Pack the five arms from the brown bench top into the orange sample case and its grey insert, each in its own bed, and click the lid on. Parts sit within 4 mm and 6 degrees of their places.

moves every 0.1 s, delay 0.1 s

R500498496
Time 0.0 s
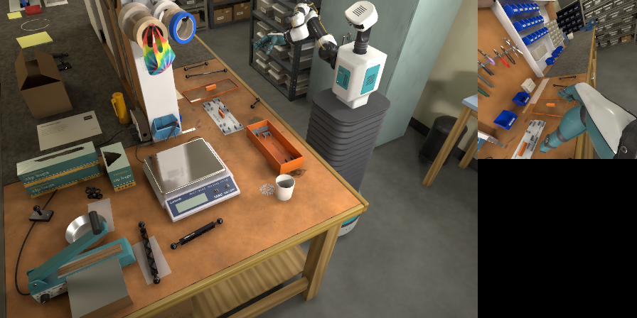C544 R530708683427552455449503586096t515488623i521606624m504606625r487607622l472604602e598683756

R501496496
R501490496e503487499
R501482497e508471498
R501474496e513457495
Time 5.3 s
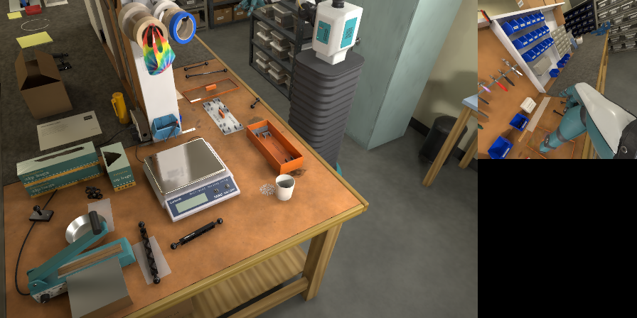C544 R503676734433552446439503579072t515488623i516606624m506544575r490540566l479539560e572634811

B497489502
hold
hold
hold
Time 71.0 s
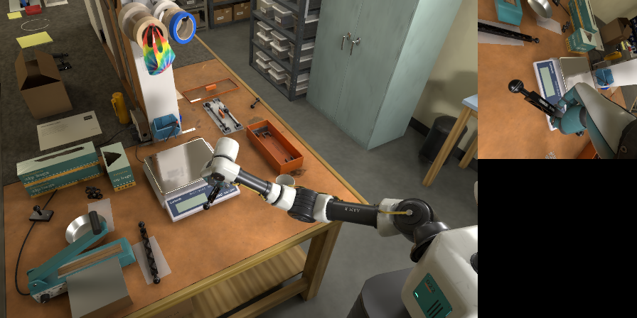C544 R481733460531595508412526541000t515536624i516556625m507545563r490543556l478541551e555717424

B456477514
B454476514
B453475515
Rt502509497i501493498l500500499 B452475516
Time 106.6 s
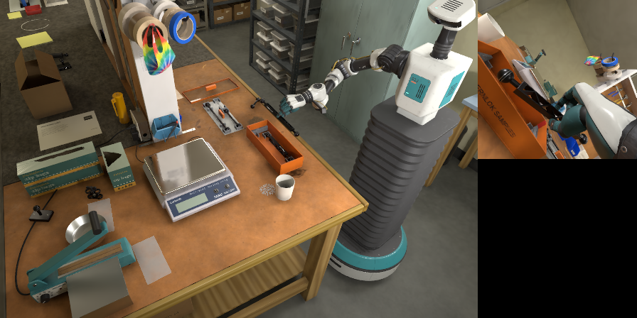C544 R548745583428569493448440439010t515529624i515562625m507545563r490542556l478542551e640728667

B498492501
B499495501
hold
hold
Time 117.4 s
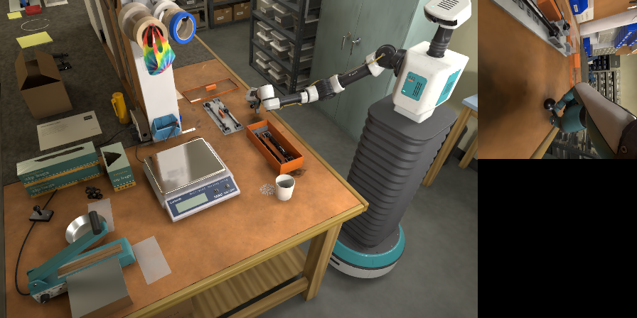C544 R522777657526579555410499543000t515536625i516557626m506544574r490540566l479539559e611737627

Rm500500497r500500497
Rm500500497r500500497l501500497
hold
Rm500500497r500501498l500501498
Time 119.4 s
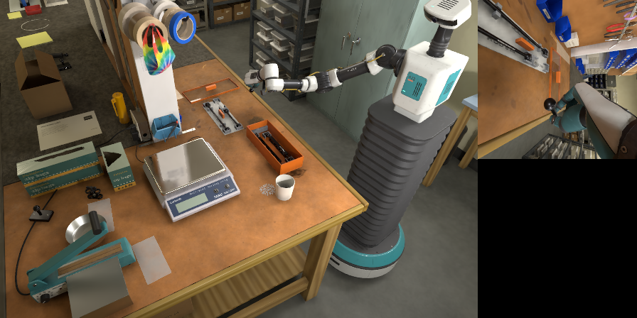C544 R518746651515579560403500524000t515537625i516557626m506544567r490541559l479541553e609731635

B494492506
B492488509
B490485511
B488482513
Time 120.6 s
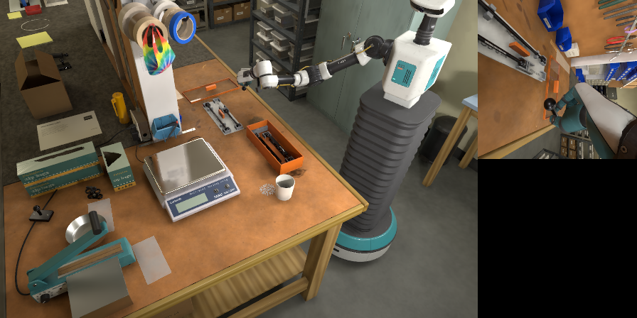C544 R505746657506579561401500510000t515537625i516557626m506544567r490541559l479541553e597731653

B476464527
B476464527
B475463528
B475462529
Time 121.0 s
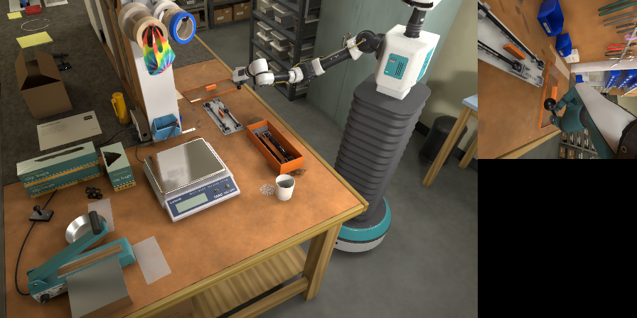C544 R498746659501579562400500502000t515537625i516557626m506544567r490541559l479541553e590731663

B475462529
B475462529
B475463528
B476462528
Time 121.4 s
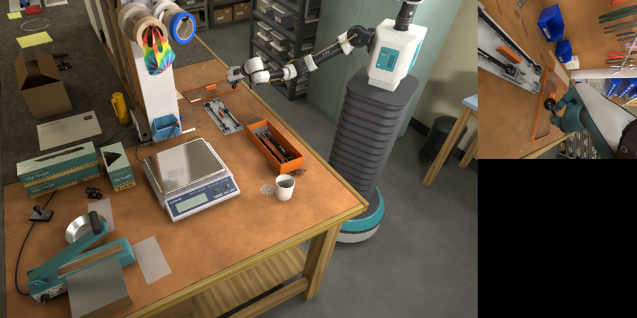C544 R490746661496579561400500493000t515537625i516557626m506544567r490541559l479541553e581731673

B477464527
B477465527
B477466526
B478468524
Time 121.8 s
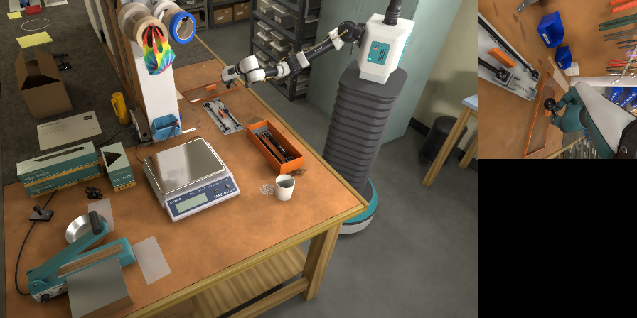C544 R482746662491579561401500486000t515537625i516557626m506544567r490541559l479541553e572731681

B480470522
B481472521
B483474520
B484476518
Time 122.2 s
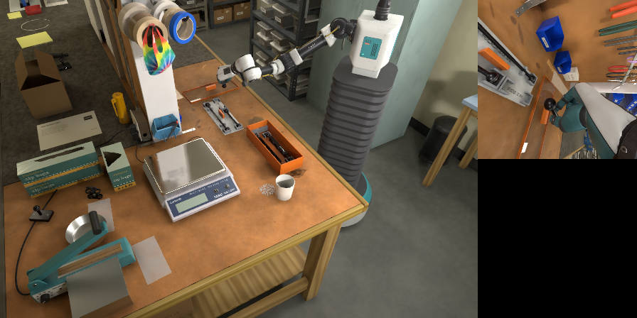C544 R476746662487579560402500479000t515537625i516557626m506544567r490541559l479541553e565731687

B486478516
B487482514
B489485512
B491487510
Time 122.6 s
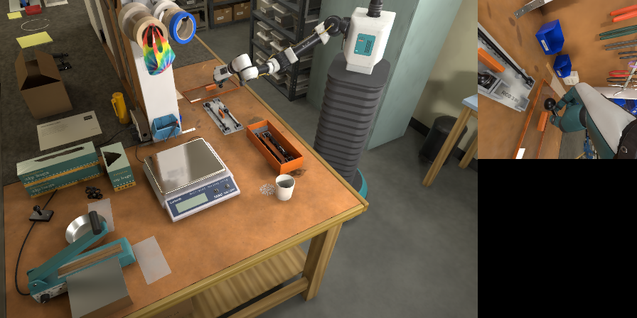C544 R471746663485579560403500475000t515537625i516557626m506544567r490541559l479541553e559731691

B493490508
B495493506
B497496503
hold
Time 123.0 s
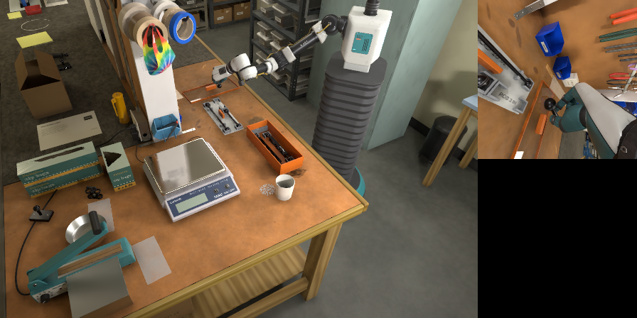C544 R470746662484579559404500473000t515537625i516557626m506544567r490541559l479541553e557731692

hold
hold
hold
hold
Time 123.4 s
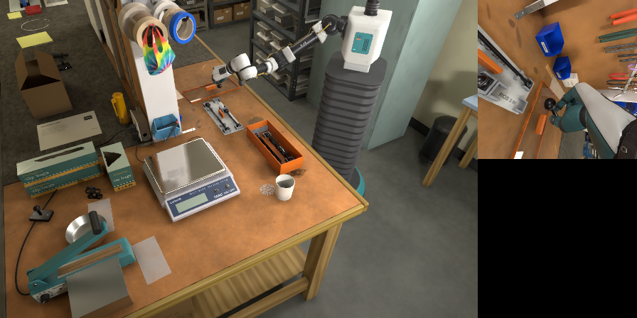C544 R470746662484579559404500473000t515537625i516557626m506544567r490541559l479541553e557731692

R503511493500494500500
R506523484500488500500
R509531479500485500500
R507527480500486500500
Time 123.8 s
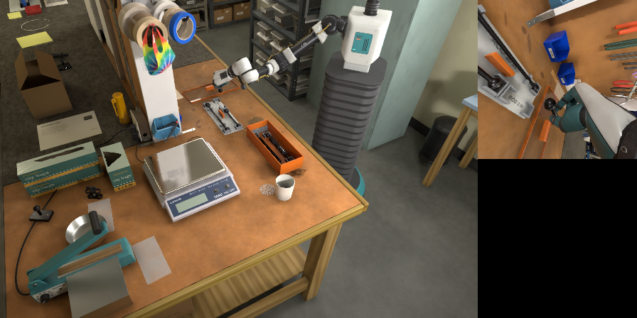C544 R471754657476579557408500461000t515537625i516557626m506544567r490541559l479541553e560735694

R505517487500491500500
hold
hold
hold
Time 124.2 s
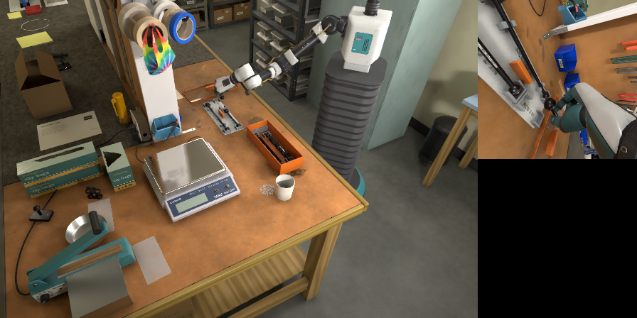C544 R472759653472579555411500454000t515537625i516557626m506544567r490541559l479541553e562737694

R502513501499499500500
R502528502
R502533502499499500500
R501527501
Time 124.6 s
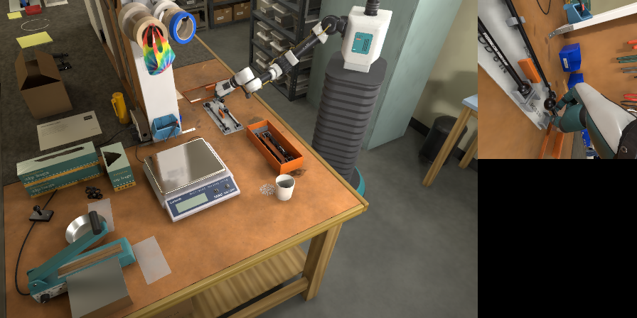C544 R472769654471579554412500453000t515537625i516557626m506544567r490541559l479541553e564739695

R501520500
R502514500
R502506500
hold
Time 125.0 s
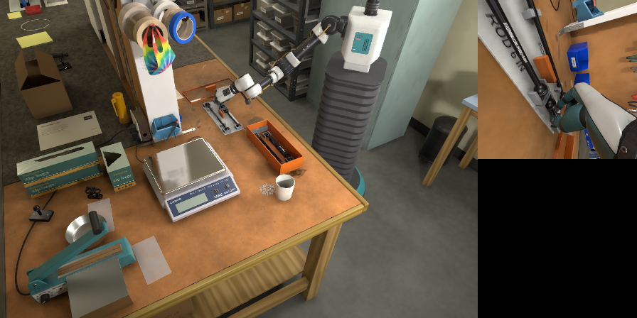C544 R472776654471579553412500453000t515537625i516557626m506544567r490541559l479541553e566741694

hold
hold
Rt501503499i501496499
Rt500499500i500499500
Rt500498500i500502500
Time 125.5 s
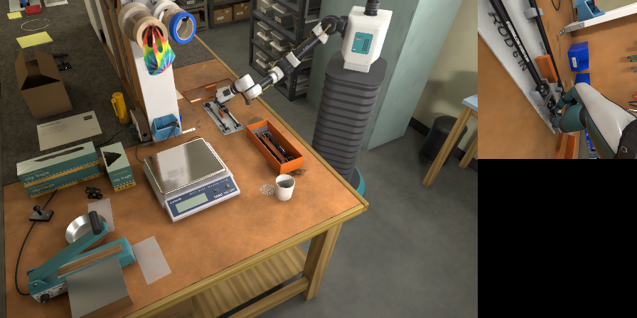C544 R472776654471579553412500453000t515536625i516557626m506544567r490541559l479541553e566741694

Rt500496500i499504500
Rt500495499i499506499m500500502r500500502l500500501
Rt500496499m500499503r500499504l500500502
Rt500499500i500502500m500499504r500499505l500500503
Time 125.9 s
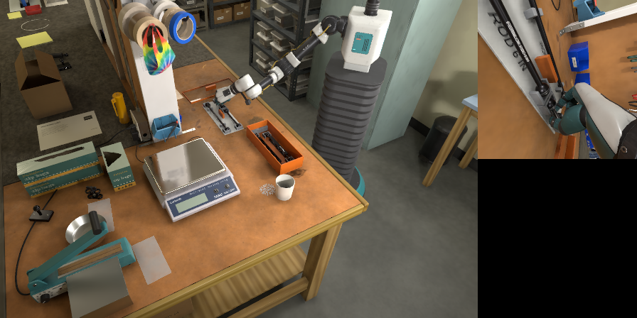C544 R472776654471579553412500453007t515531624i515562626m506544569r490541561l478541554e566741694

Rm500499504
Ri500499500m500500502r500500502
Rm500500502r500500502l500500502
Rm500501502
hold
Rl500499501
R501496500
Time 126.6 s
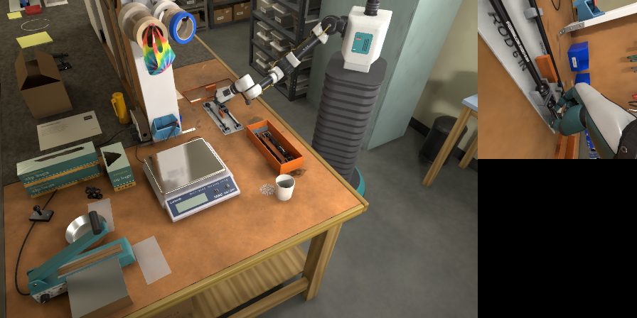C544 R472776654471579553412500453006t515532625i516562626m506544574r490540566l478541558e566741694

R501487500
R502475501l501499501
R503463501
R503459502
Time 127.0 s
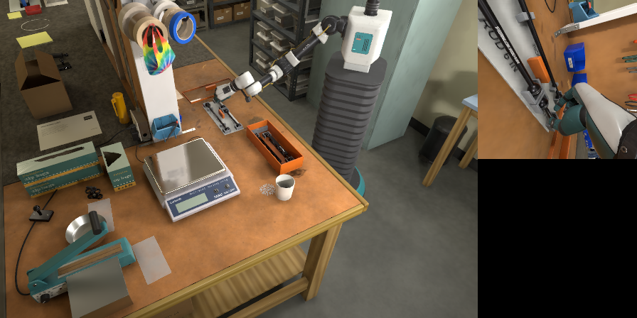C544 R472768654471579553412499453006t515532625i516562626m506544574r490540566l479539560e564739696

R503471501
hold
hold
R501498500
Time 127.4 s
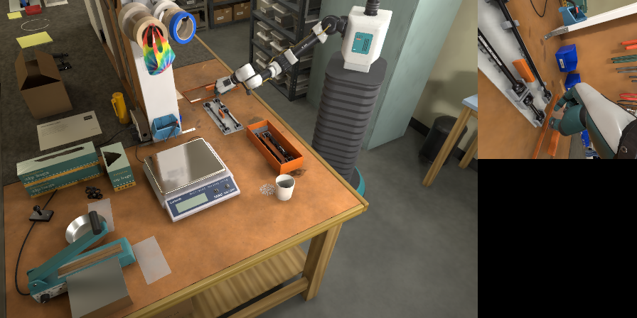C544 R473761654471579553412500453006t515532625i516562626m506544574r490540566l479539560e562737697

hold
Rt500499500i500502500m500500501
Rt500490501i500513502m499501509
Rt500474502i502527502m498514535
Rt500463499i505535499m498536547
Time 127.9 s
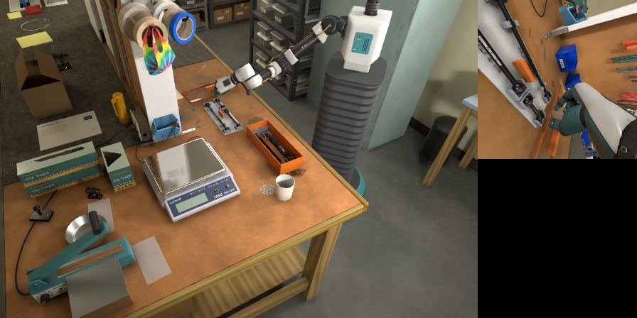C544 R472761654471579553412500453015t515526625i516570627m506544580r490540566l479539560e562737697

Rt500467497i506529497m499557539
Rt500479496i506518497m502544517
Rm502526502
Rm502512499
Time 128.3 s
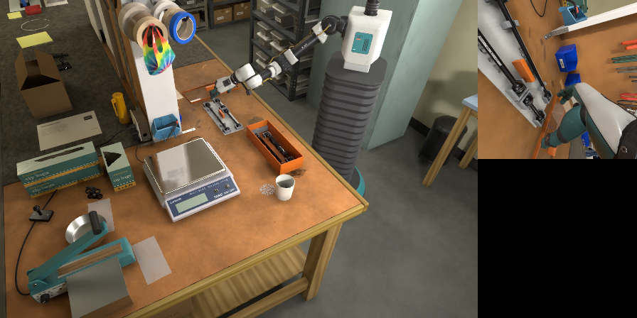C544 R472761654471579553412500453096t515490623i522605625m505597626r490540566l479539560e562737697

hold
Rm500504500
hold
hold
hold
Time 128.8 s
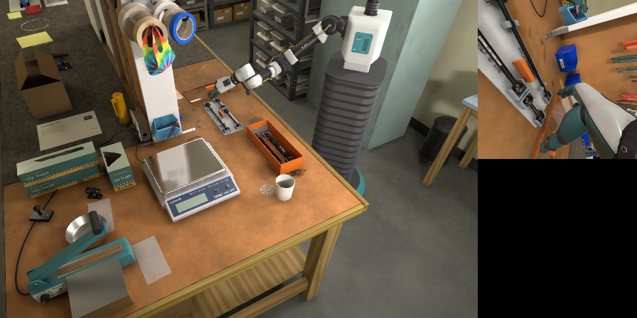C544 R472761654471579553412500453096t515488623i523604625m506606625r490540566l479539560e562737697

R502496491494500497500t500516502i500489501m500489500
R502493482487500493500t500518502i500488501m500488500
R502491478484501492500i500489500m500488500
R502491478483501491500t500511500i501491499m500488500
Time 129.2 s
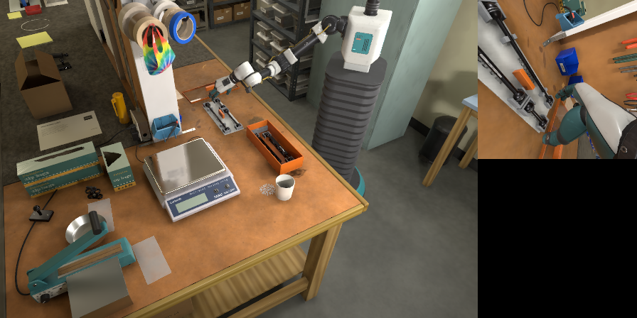C544 R473759648477588542412500453074t515504625i523592626m506595625r490540566l479539560e560735695

R503493478483500491500t500511500i501490500m500488500
R502492478483500491500t500513500i500489500m500488500
R502492479484501492500t500511500i500488500m500488500
R502492479484501492500t500509500i500488500m500488500
